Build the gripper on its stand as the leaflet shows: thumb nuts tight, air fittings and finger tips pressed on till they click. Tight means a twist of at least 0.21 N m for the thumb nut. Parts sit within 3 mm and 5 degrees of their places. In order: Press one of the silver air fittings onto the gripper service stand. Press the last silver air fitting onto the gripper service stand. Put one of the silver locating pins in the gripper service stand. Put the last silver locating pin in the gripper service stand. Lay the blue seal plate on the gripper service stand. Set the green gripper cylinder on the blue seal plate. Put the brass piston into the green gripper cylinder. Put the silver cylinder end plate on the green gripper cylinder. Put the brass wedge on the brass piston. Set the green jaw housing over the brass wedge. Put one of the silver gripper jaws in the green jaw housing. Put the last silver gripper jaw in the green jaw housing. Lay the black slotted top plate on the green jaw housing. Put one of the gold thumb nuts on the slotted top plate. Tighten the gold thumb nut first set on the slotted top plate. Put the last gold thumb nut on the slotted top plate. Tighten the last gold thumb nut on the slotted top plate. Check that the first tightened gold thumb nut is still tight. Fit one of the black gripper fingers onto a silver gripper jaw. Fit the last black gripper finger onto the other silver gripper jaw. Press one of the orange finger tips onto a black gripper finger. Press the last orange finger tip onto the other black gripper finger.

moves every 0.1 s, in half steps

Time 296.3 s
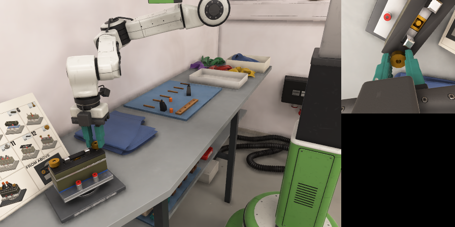C525 R444604415500600500402500522026e450533500

R499498502502604501500
R499498502500604500500e504518501
R499498502500604500500
R499498502500604500500
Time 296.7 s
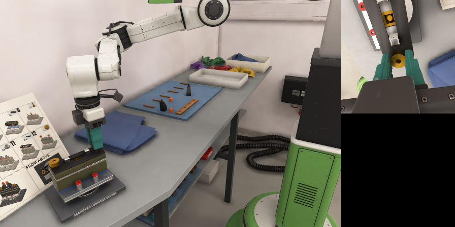C525 R444604415500600500445500583026e451537501

R499498502501604498500e506522500
R499498502501604498500
R500498500500604500500e507524498
R500498500500604500500
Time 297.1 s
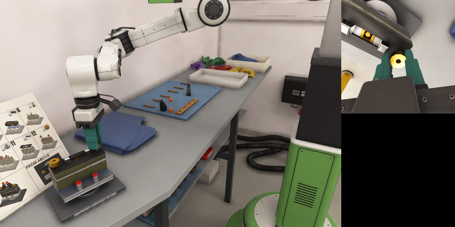C525 R444604415500600500518500598026e453542501

R500498500500604500500e508526500
R499498502500604500500
R500498500500604500500e511528499
R500498500502596501500
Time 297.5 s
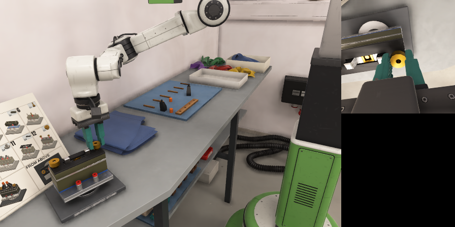C525 R444604415500600500581500559026e455549500

R500498500500562500500
R500498500500524500500
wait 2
R500498500500500500514
R500498500500500500508
hold
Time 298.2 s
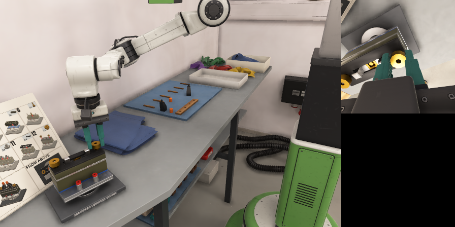C525 R444604415500600500590500543026e456551500

hold
hold
hold
R502500501500492500500
